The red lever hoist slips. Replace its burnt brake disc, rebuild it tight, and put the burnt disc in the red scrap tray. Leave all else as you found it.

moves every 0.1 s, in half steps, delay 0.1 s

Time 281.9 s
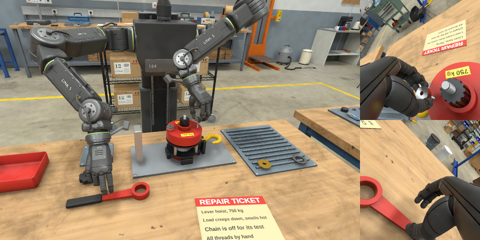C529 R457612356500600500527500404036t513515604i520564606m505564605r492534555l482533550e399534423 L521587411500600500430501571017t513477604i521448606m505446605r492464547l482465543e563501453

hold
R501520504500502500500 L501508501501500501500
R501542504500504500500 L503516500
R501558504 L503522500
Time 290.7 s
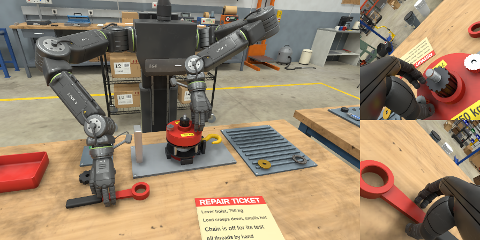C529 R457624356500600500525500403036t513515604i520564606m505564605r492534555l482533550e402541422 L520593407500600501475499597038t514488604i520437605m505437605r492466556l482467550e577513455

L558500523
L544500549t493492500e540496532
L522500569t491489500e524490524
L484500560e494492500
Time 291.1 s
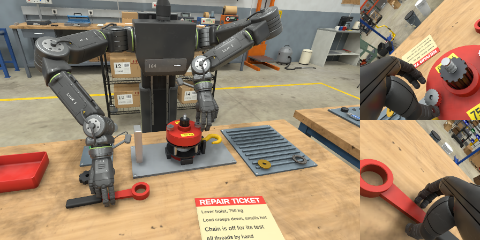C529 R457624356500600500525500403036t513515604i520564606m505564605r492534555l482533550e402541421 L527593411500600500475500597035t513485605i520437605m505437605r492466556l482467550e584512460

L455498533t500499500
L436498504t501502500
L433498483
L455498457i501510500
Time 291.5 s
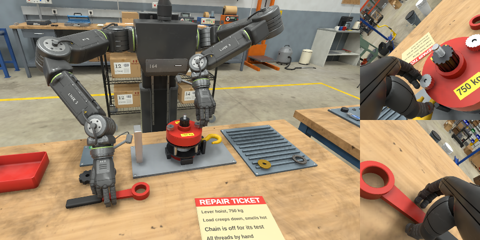C529 R458624356500600500525500403036t513515604i520564606m505564605r492534555l482533550e402541421 L522593415500600500474500597039t512483605i519429606m505435606r492466556l482467550e578512456

L484498441i501509499m501506499
L521498449i500502500m501506499e504504502
L545498472m500502500
L559498500i500498500m500500501
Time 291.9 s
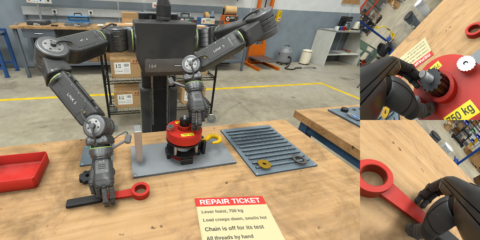C529 R457624356500600500525500403036t513515604i520564606m505564605r492534555l482533550e402541422 L520593407500600500475500597034t514485605i520439605m506438605r492466556l482467550e577513455

L560500521m500499500
L544500549t492496499
L521500568t491491499
L484500560t495494499e497494500
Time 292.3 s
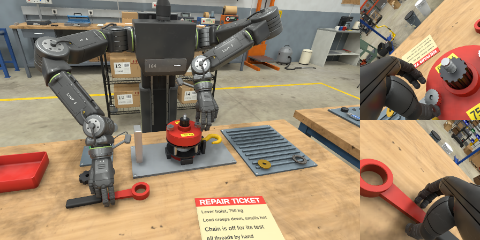C529 R457624356500600500525500403036t513515604i520564606m505564605r492534555l482533550e402541421 L527593411500600500475500597036t514486605i520437605m505437605r492466556l482467550e584513460

L455498533t499498500e469494477
L438498503t500500501e447496462
L433500483
L454500458t501501500i501510500
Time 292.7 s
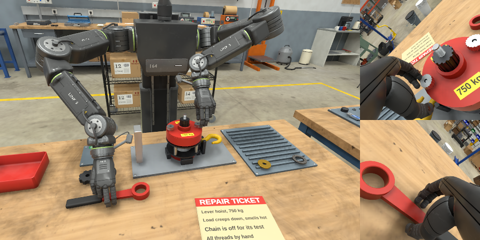C529 R458624356500600500525500403036t513515604i520564606m505564605r492534555l482533550e402541421 L521593415500600500475500597039t512484605i520432605m504432606r492466556l482467550e578512456

L484498441i500509500
L521498449i500502500m500506499
L547498471m500502500e526502517
L559500500i500498500
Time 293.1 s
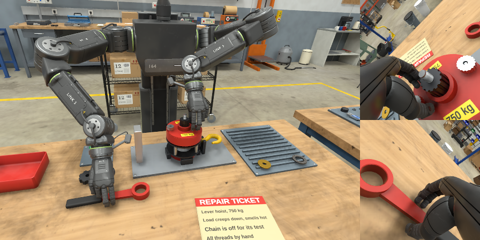C529 R457624356500600500525500403036t513515604i520564606m505564605r492534555l482533550e402541422 L519593407500600501475500597033t513484604i520439605m505438605r492466556l482467550e577513455

L559498520m500499500
L544500549t492495500
L521500568
L486500559t495494499e497494500
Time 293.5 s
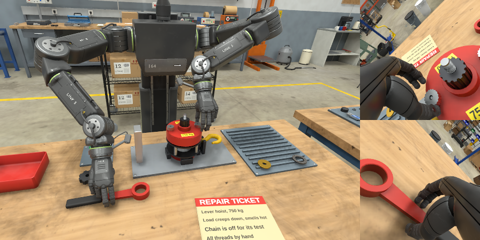C529 R457624356500600500525500403036t513515604i520564606m505564605r492534555l482533550e402541421 L527593411500600500475500597036t514486605i520438605m505437605r492466556l482467550e584513460

L455498533t499499500
L436498504
L433500483t501501500
L452500457i502509499
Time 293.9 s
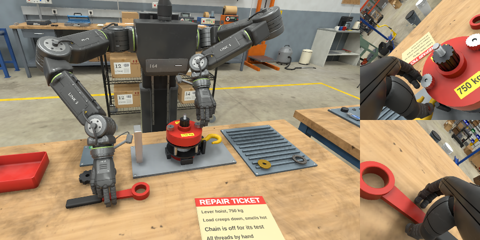C529 R458624356500600500525500403036t513515604i520564606m505564605r492534555l482533550e402541421 L522593416500600500474500597039t512484605i518428606m504436605r492466556l482467550e579512456

L480498440i501510499m502504500e477506483
L518498448i500503500m501506499
L545498472i500500501m500502500
L559498500
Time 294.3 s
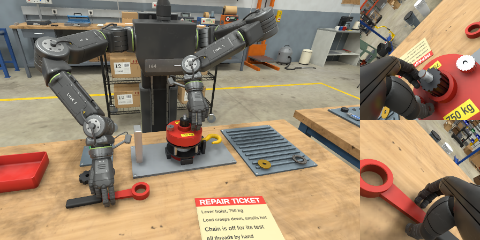C529 R456624356500600500525500403036t513515604i520564606m505564605r492534555l482533550e402541422 L519593407500600501475500597033t512484604i520439605m505438605r492466556l482467550e577513455

L560498521i500499500
L544500549
L522500569t488495500e527494524
L487500560t490493499e497492500
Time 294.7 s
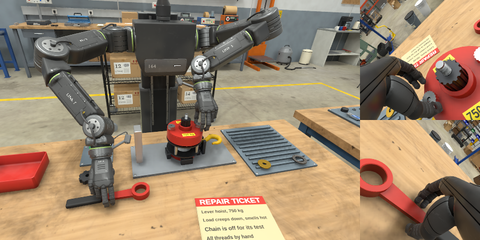C529 R457624356500600500525500403036t513515604i520564606m505564605r492534555l482533550e402541421 L527593413500600500475500597035t514485604i520438605m505438605r492466556l482467550e584513461

L457500533t498498500m500499500
L438500503
L436500486501498499500t502501500
L464500478500486500500i502508499e453500469
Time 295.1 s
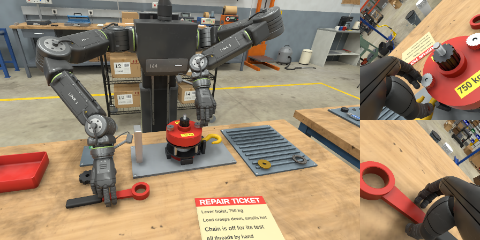C529 R458624356500600500525500403036t513515604i520564606m505564605r492534555l482533550e402541421 L522593416500600500474500597038t512483604i518429606m505437605r492466556l482467550e579513456

L501502477500472500500i501510499m501503500e465480486
L521500484500460500500m501507499e462468491
L520500492500456500500i501500500m501506499e455466489
L511498498500468500500m501502499e464476490
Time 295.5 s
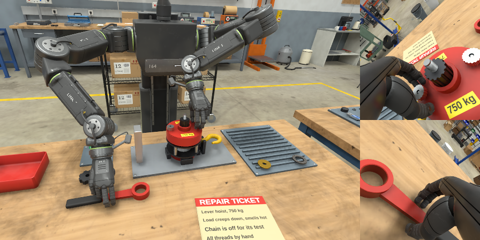C529 R457624357500600500525500403036t513515604i520564606m505564605r492534555l482533550e402541422 L521593412500600500460500591033t513484604i520439605m505437605r492466556l482467550e572509454

Lm501500500e478488493
hold
hold
hold
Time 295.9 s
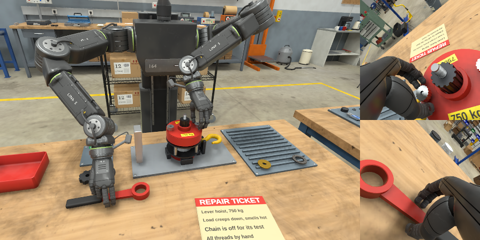C529 R457624356500600500525500403036t513515604i520564606m505564605r492534555l482533550e402541422 L522593412500600500450500587033t513484604i520438605m506438605r492466556l482467550e569507453

hold
L501500501
L504500502
hold
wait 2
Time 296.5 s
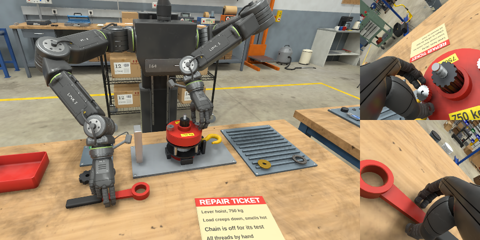C529 R457624356500600500525500403036t513515604i520564606m505564605r492534555l482533550e402541422 L522593412500600500450500587033t513484604i520438605m506438605r492466556l482467550e570507453

hold
Lt500496500i499504500m500505500
hold
Lt500496500i500504500m500505500
Lt500497500i500504500m500505500
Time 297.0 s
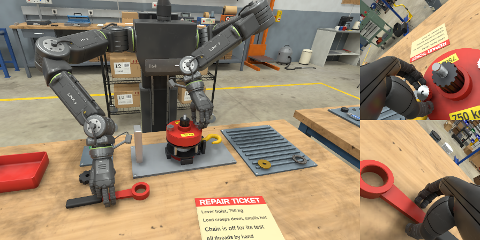C529 R457624356500600500525500403036t513515604i520564606m505564605r492534555l482533550e402541422 L522593412500600500450500587025t513480604i520442605m506443605r492466556l482467550e570507453

Lt500497500i500504500m500505500
Lt500497500i500504500m500505500
Lt500496500i500502500m499500499
Lm499503499
Lt501488497i499505499m499507497r500500498l500500498
Lt502481494i499509497m500511496
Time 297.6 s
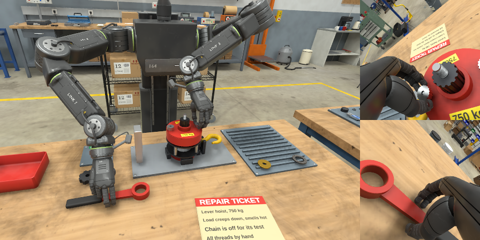C529 R457624356500600500525500403036t513515604i520564606m505564605r492534555l482533550e402541422 L522593412500600500450500587019t513477604i520445605m505446605r492466555l482467549e570507453

L500500503499504501500r500500497l501500498
L500500503499514501500t502480494i498511497m500512496l501499498
L500500503499522501500t502480493r500500498
L500498503500528500500r500500498l500500498
L499498501500536500500m499511495r500500498l500500498
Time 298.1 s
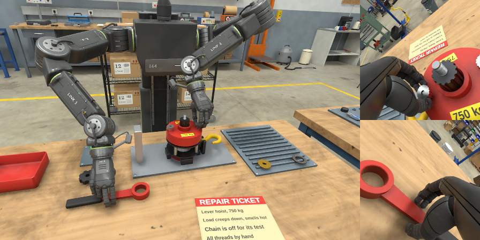C529 R457624356500600500525500403036t513515604i520564606m505564605r492534555l482533550e402541422 L522593412500600500457500590018t514476604i520445605m505447606r492466552l483466547e572507455

L499500501500546500500
L499500501499552501500t500481493r500500498l500500498e546514523
L500498503499552501500e550520525
L499498501500542500500t497481493r500500498l500499498
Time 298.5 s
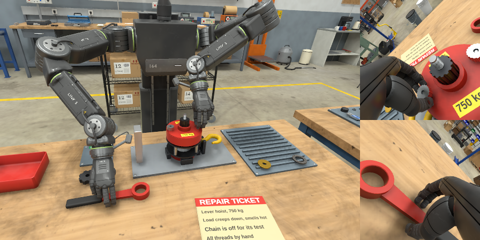C529 R457624356500600500525500403036t513515604i520564606m505564605r492534555l482533550e402541422 L522593412500600500481500598017t516476604i519445605m504448605r492466550l482467544e579508458

L499498501500528500500
Lt495481493i499512496m501509496r500499499
hold
Lt494481493r500499499l500499500
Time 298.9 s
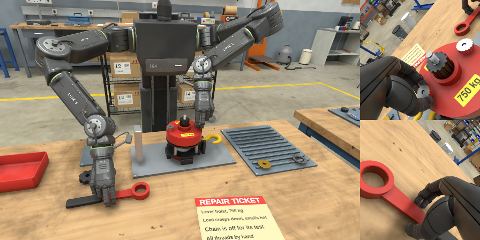C529 R457624356500600500525500403036t513515604i520564606m505564605r492534555l482533550e402541422 L523593411500600500496500600017t517476604i519445605m505448605r492466548l482466543e582509460

hold
Rt500502501i500497500m500498501 Lt495485496i500508498m500506498
Rt500505501i500494500m500496501 Lt498495499i500503499m500502499
Rt500505500m500496500 Lt501500500i500499500m500499500r500500501l500501500
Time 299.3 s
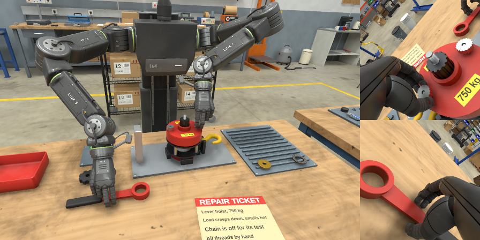C529 R457624356500600500525500403034t513516605i520563606m505563605r492534555l482533550e402541422 L523593411500600500496500600018t516477604i520445605m505448605r492465548l482465543e582509460

Rt500506500i500494500m501494500 Lt500501500i499499500
Rt500506500i500494500m501494500 Lt500502500i499498500m500498500
Rt500505500i500494500m500495500 Lt500502500i500498500m500498500
Rt500505500i500498500m500494500 L500500503t499506500i500495500m500493500r500501501l500500501
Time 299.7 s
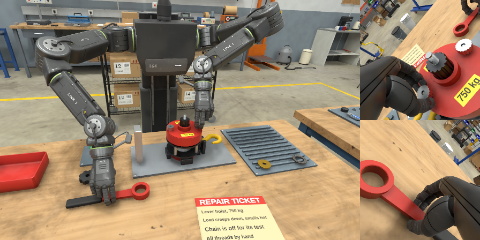C529 R457624356500600500525500403021t513523605i520556606m506556606r492534555l482533550e402541422 L522593411500600500497500600022t517479605i519443605m505445606r492465548l482466543e581509460

Rt500502499i500497499m500499499 Lt498510500i500490500m500486499r500501504l501502502
Rt501510497i499494498m500496498r500500499 Lt497515500i500485500m500482499l501501504
Rt501518494i499490497m499493496r500500497l500500498 Lt497516500i501484500m500483500
Rt502523492i498488496m499490496l501500498 Lr500500502l500500502
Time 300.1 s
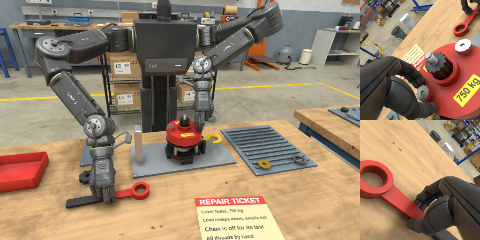C529 R457624356500600500525500403018t513524605i520555606m506555605r492534555l482533550e402541422 L522593411500600500496500600048t515491605i519430606m505429605r492466552l482467546e581509460

Ll500500501
Rr500500498l501500498 Lt499502500r500500502l500500501
Rr500500498 Ll500500501
R500492503r500500498l500500498 L501496501r500500502l500500501
R500466503 L501476501500506506500l500500501
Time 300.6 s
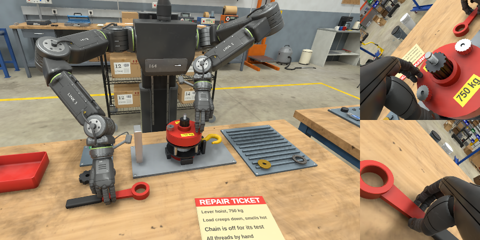C529 R457624356500600500525500403017t512524605i520554605m505554605r492534551l483533546e402541422 L522593411500600500496500600065t513499605i520422606m505422605r492466554l482467548e581509460

R501436504r500500498l500500498 L501458499499514511500l500500501
R511410515 L503454494500520521500l500500502
R521402532e484446509 L505464487501522531500
R537404556r500501498l500501499e488444508 L506476483504524540500e557532542
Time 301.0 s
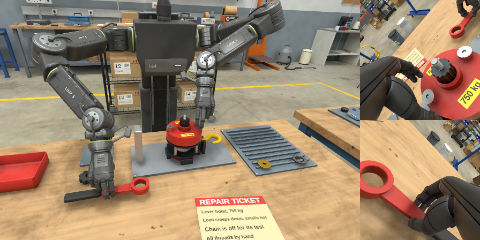C529 R458615357500600500525500403017t512524605i520554605m505554605r492534549l482533544e398535423 L522588411493600501504500600064t513499605i520422606m505422605r492466555l482467550e587508465

R550410573 L507482480505524544500e555542539
R560412586 L508482479506524546500e549548533
R565414592501500501500 L507484480506524543500e540546526
R565414595 L505484482505520538500e525536515
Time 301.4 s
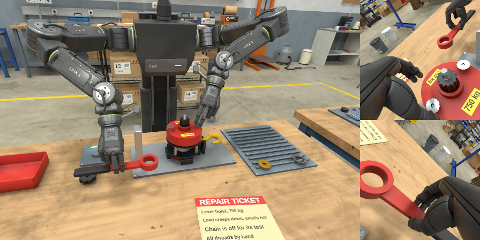C529 R466600369500600499525499403017t512524605i520554605m505554605r492534548l482534544e397527425 L522585407470595507518498598064t513499605i520422606m505422605r492466555l482467550e595515471

R565416595 L503486486504516531500
R565416595 L502490490502510520500
R563416596
R566424599501500501500
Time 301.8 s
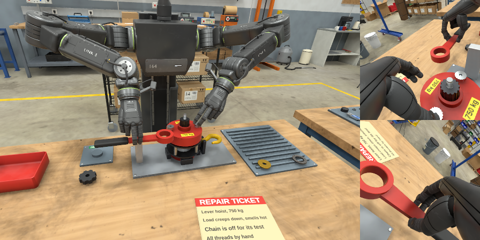C529 R476586384500600499525500403017t512525605i520554605m505554605r492535548l482534544e400520424 L522582405456589513527500596064t513499605i520422606m505422605r492466555l482467550e598519473

R566436599e557440491
R561456591e564434493
R549474574e562436497
R530488548e545458499
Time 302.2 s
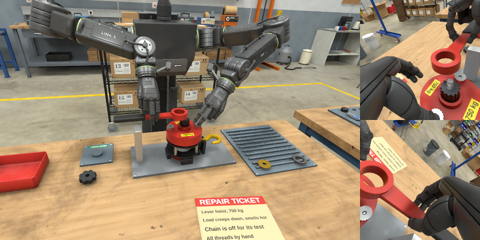C529 R488576400499600499525500403017t512525605i520554605m505554605r492535548l482534544e409510423 L522582405455588513527500596064t513499605i520422606m505422605r492466555l482467550e598519473

R514496525
hold
hold
hold
